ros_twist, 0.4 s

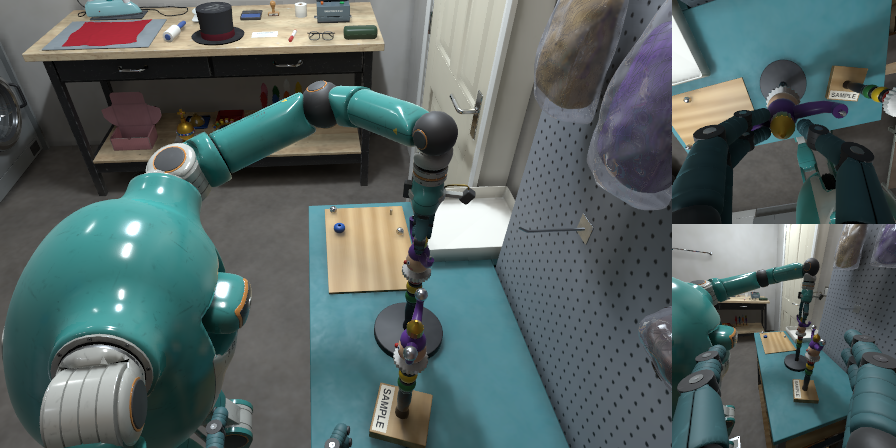R 266 -306 410, 32 95 -7, 94 -31 13, 126, tips 0 -75 146, 12 74 147, -12 74 147. L 520 112 301, 0 -1 -100, -30 -95 0, 29, tips 0 23 145, 12 -23 146, -12 -22 146. Base. Camera 323 -564 934, 4 76 -65, 100 -6 -1

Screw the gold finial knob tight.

right_twist: {linear: {x: 0.000, y: 0.000, z: 0.000}, angular: {x: 0.00, y: 0.00, z: 0.00}}
right_gripper: {position: 0.126}
right_thumb: {thumb_x: 0.000, thumb_y: 0.000, thumb_z: 0.000}
right_index: {index_x: 0.000, index_y: 0.000, index_z: 0.000}
right_middle: {middle_x: 0.000, middle_y: 0.000, middle_z: 0.000}
left_twist: {linear: {x: 0.000, y: 0.000, z: 0.001}, angular: {x: 0.00, y: 0.00, z: 0.31}}
left_gripper: {position: 0.019}
left_thumb: {thumb_x: 0.000, thumb_y: -0.005, thumb_z: 0.000}
left_index: {index_x: 0.000, index_y: 0.007, index_z: 0.000}
left_middle: {middle_x: 0.000, middle_y: 0.008, middle_z: 0.000}
cmd_vel: {linear: {x: 0.000, y: 0.000}, angular: {z: 0.000}}
